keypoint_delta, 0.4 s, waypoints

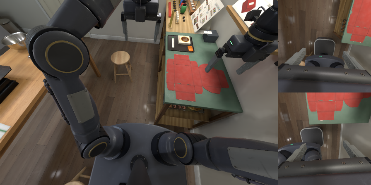R 327 286 266, 0 100 -1, 100 0 -9, 110. L 6 243 407, 0 100 0, 100 0 -9, 110. Base. Head 5 60. Camera 671, 0 87 50, 100 0 0

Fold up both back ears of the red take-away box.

R499498493501500502501500502 L499497493501500501501501501 B520501495
